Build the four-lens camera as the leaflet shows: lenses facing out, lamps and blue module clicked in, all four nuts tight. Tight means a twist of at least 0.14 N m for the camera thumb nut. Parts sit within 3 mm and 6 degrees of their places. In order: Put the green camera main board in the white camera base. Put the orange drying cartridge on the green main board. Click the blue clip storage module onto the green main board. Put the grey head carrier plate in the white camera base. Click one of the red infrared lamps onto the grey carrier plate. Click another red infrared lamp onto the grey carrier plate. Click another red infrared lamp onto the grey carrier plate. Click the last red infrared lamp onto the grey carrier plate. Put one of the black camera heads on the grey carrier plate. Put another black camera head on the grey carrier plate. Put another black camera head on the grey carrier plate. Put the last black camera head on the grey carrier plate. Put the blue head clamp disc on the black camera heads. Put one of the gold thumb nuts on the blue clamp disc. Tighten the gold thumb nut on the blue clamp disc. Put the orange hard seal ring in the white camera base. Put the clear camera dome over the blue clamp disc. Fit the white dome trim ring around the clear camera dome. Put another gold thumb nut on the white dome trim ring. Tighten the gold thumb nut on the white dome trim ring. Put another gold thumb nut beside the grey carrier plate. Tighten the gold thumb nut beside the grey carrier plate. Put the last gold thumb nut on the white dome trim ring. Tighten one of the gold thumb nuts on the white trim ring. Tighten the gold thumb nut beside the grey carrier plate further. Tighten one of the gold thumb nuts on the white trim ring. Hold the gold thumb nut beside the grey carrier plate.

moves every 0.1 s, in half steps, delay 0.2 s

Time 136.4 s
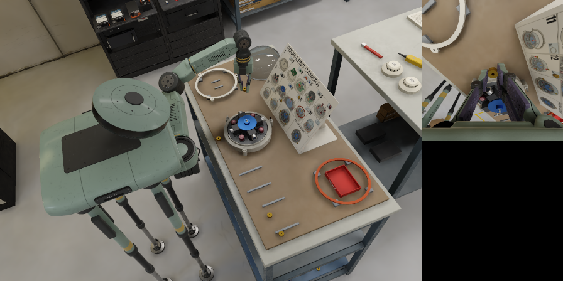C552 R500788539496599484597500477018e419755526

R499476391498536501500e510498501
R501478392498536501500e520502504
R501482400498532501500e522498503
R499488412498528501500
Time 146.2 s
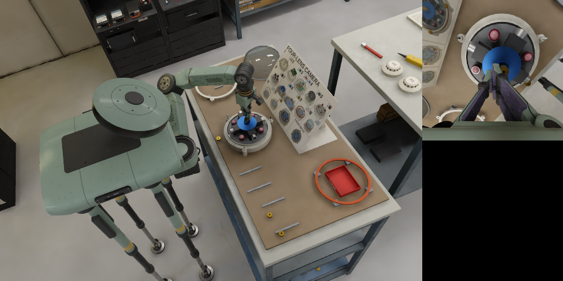C552 R503793503500600501435501424000e421759528

R503500505
R473500527
R454500541e446514498
R464500523e457506496
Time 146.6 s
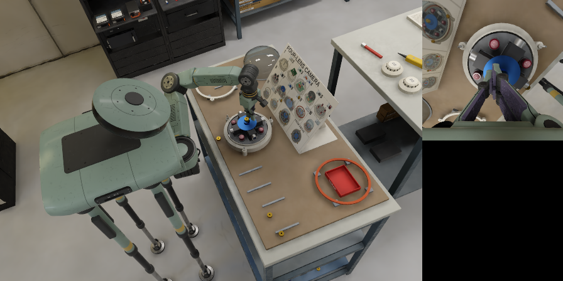C552 R505793503500600500435500424000e423758528

R489500497
R513500479
R526500468
R533500460
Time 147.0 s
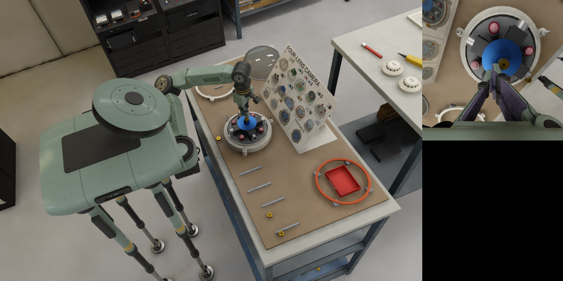C552 R499792507500600500435500424000e415760527

R532500464
R519500485
R500500506
R472500529
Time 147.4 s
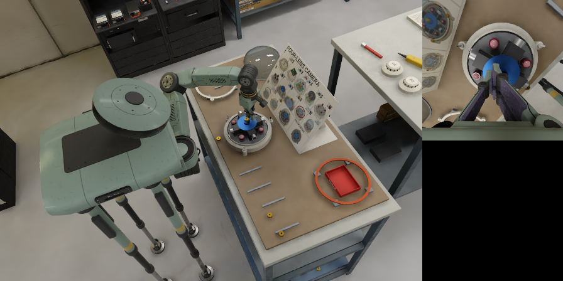C552 R506793501500600501435501424000e422757527

R454500541
R465500521
R489500497
R513502479
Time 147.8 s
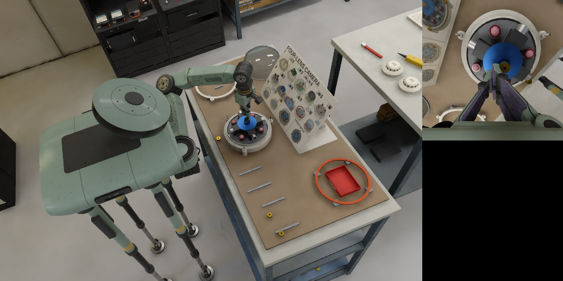C552 R499793507500600500435500424000e417760527

R526502468
R532502462
R532500464
R519500485
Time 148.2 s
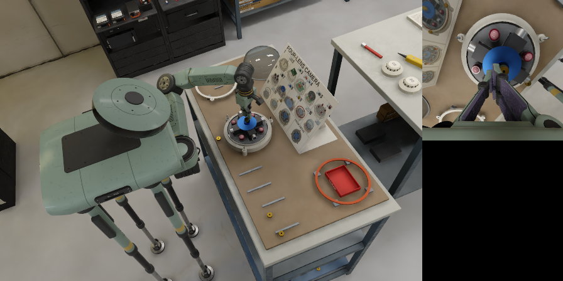C552 R503793504500600500435501424000e418759527

R501500504
R474500530
R454500541
R465500521
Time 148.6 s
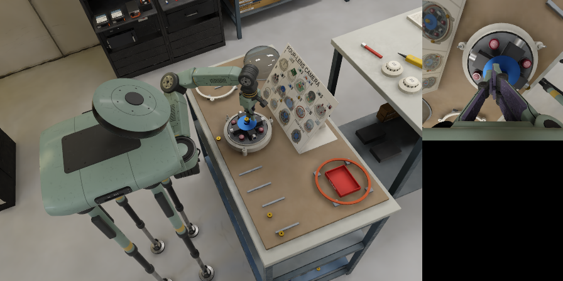C552 R505793503500600500435500424000e423758527

R487500496
R513500479
R527500466
R534500462
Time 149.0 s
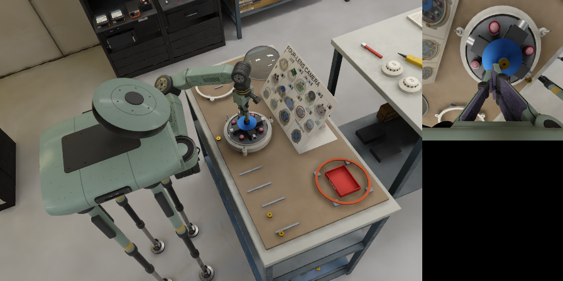C552 R499793507500600500436501424000e415760527

R532500464
R521500485
R503500505
R474498530
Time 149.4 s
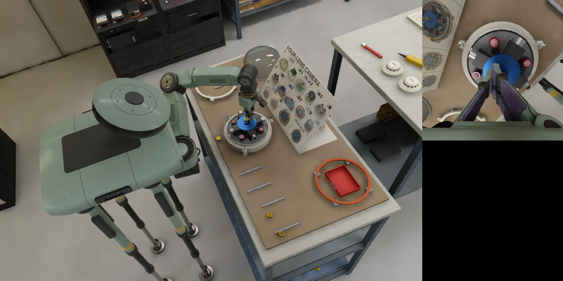C552 R505793502500600501435501424000e422758527

R454496542
R464496529
hold
R500502500
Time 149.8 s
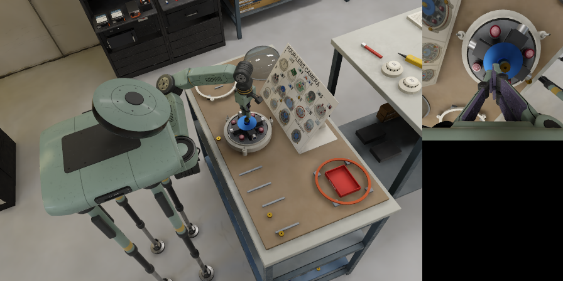C552 R499792508500600500435500424000e416760527

hold
R500500500
hold
R501492498500498500510
R501480498500494500507
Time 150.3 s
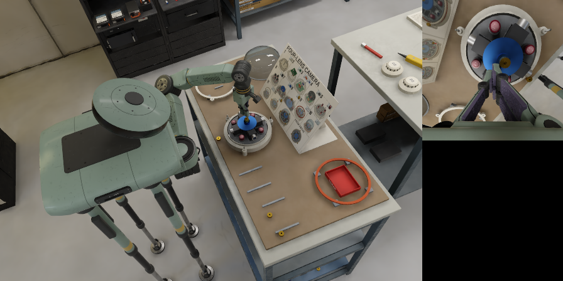C552 R499792508500600500435500424000e416760527

R500476494500476500511
R502484488500448500500
R501494484500428500512e495474488
R499498481500422500500e500486494
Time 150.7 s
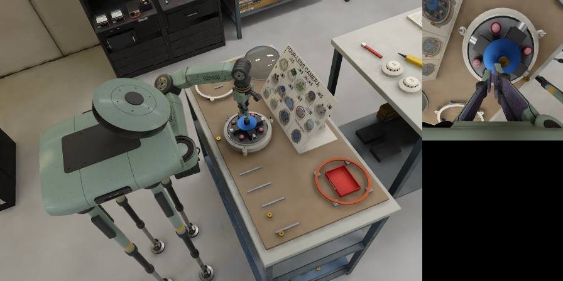C552 R499789507500600500441500419004e416758526

R502500480500420500507e502494499
R500500479500416500500e504496499
R500502479500416500509e504498499
R501506482500420500500e504500501
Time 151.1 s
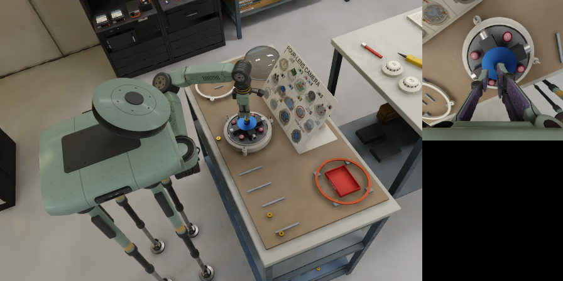C552 R499788503500600500500500400022e416753524

R500514485500440500500e500498500
R500522492500468500500
R501520496
hold
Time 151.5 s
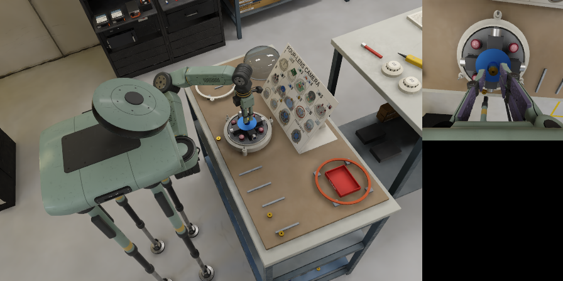C552 R499790499500600500545500411028e416753524

R500502500
hold
hold
R500500500500500500481
hold
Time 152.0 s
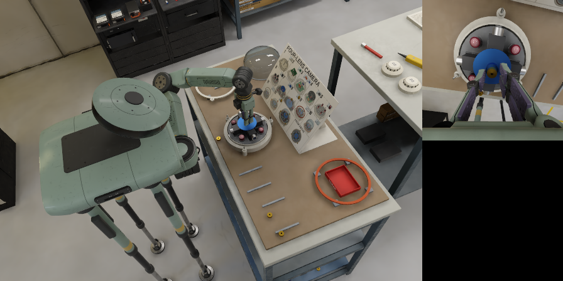C552 R499792499500600500549500413028e416753525

hold
R500500500
hold
hold
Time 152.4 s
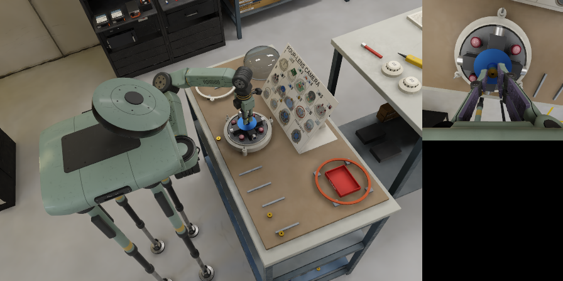C552 R499792499500600500549500413019e416753525

hold
hold
hold
hold
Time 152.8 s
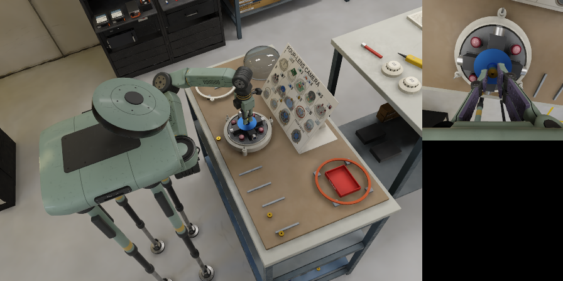C552 R499792499500600500549501413018e416753525

R501500498498516499500
R500500500498534499500
R500500500498542499500
R501500498500544500500
R501500498500544500500
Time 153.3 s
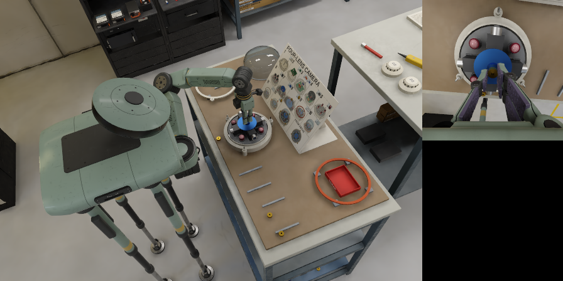C552 R499792499500600500536500407018e417756526

R501500498498544499500e503508503
R501500498498542499500e495494496
R501500498500542500500
R501500498500544500500
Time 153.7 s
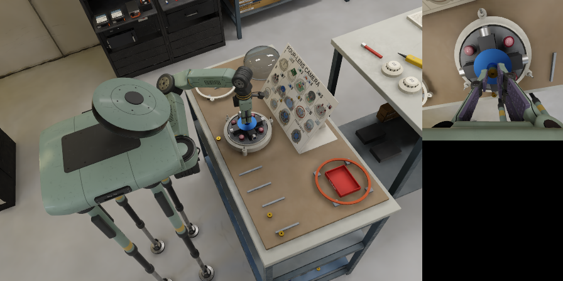C552 R499792500500600500509500400018e418759527

R501500496498542499500e501506502
R501500496498532499500e495490494
R499500496500520500500e493486494
R499500496500516500500
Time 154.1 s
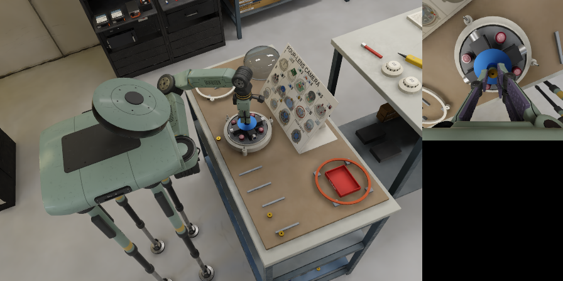C552 R499792500500600500479500402018e418760528

R499500496500516500500
R499500496498516499500
R499500496498516499500
R499500496500516500500
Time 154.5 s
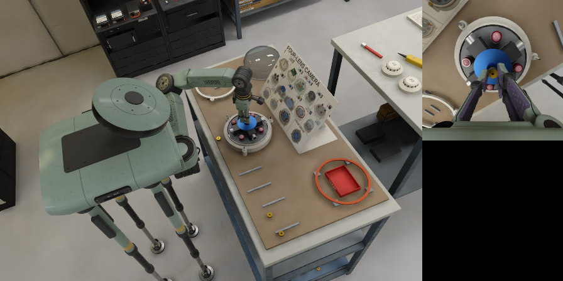C552 R499792500500600501466501406018e418759527

R499500496499516502500
R499500496499516502500e501496498
R499500496498516499500e495490494
R499500496498514499500e492488493
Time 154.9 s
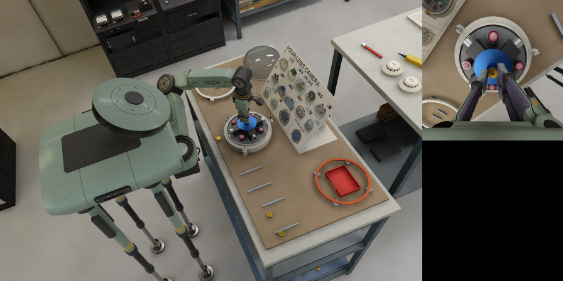C552 R499792500500600501456501410018e418760528

R497500495498514499500e495490494
R497500495499516502500
R497500495499516502500
R497500495499516502500
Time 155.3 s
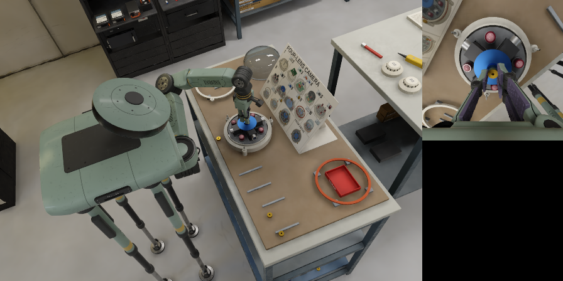C552 R500792500501600500449501414018e417758527

R497500495499514502500
R497500495498514501500
R495500496498518501500
R495500496500528500500e498502499
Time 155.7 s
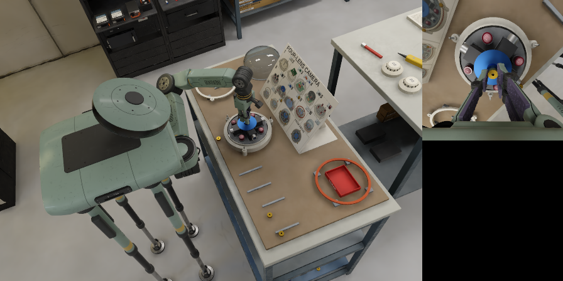C552 R500792500500600501440501420018e418759527

R495500496499536502500e492484493
R495500496499532502500
R495500496499522502500
R495500496499516502500
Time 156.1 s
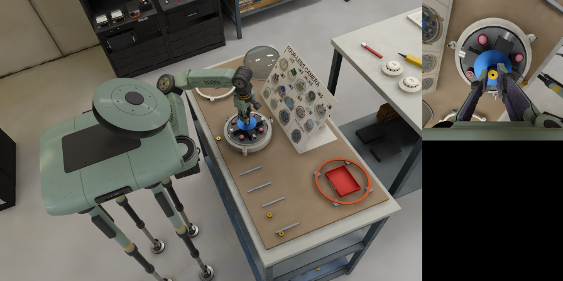C552 R500792500501600500427501432017e418759527

R495500496499516502500
R495500496499516502500
R495500496499516502500e500500500
R495500496499526502500e492484491
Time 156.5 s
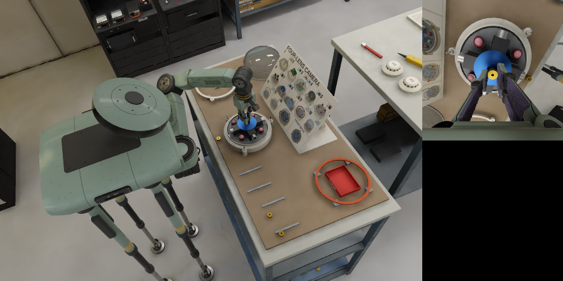C552 R500792500501600500418501442017e418760528

R494500498499536502500e492484491
R494500498499532502500
R494500498499522502500
R494500498499516502500
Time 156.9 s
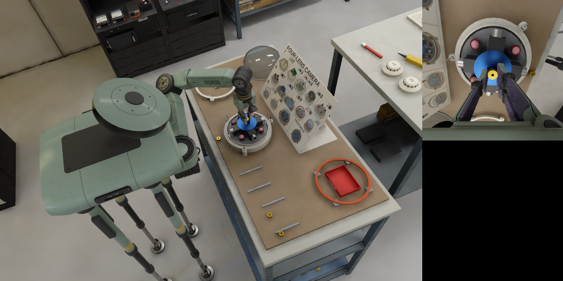C552 R500792500501600500408501460017e418758527

R500500500500496500500
hold
hold
hold
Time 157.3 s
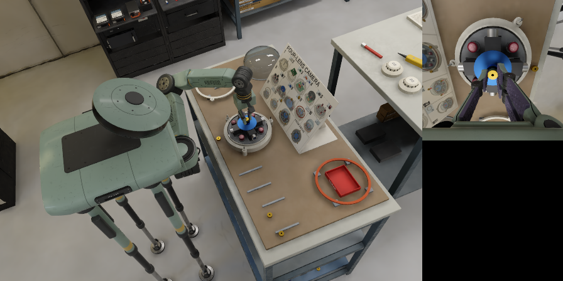C552 R500792500501600500406501465017e418759527

hold
R496500499499512502500
R494500498499522502500
R492500498499518502500
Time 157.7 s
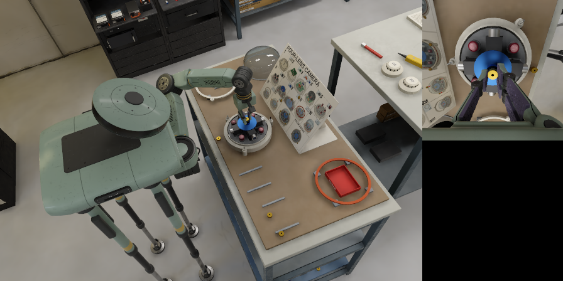C552 R500792500501600500406501465017e418759527

R494500498499510502500
hold
hold
R500500500500500500500
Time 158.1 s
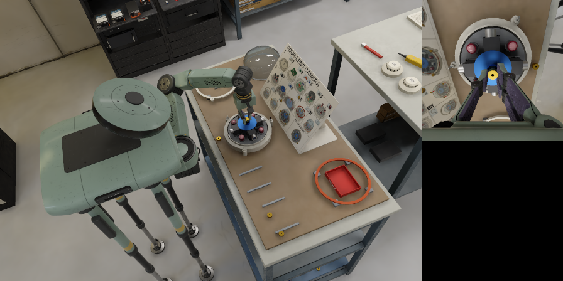C552 R500792500501600500404501472017e418760528

hold
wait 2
R498500499500500500510
hold
hold
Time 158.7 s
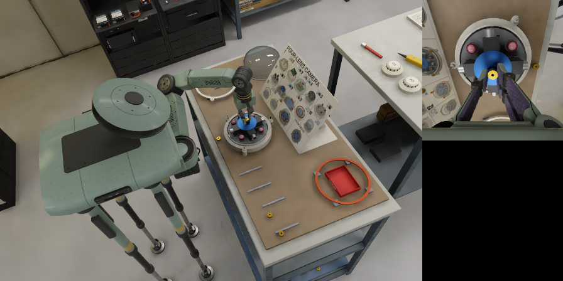C552 R500792500501600500404501472017e419760528

hold
R500498500
R499482498499500502500
R500464494
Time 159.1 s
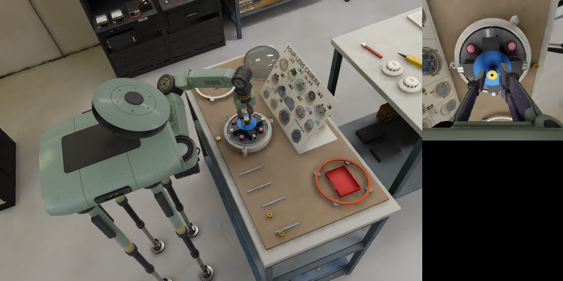C552 R500792499501600500404501472027e418760528

R519464470501496502500
R547478441500492500500
R566496420500490500500
R567512418500490500497
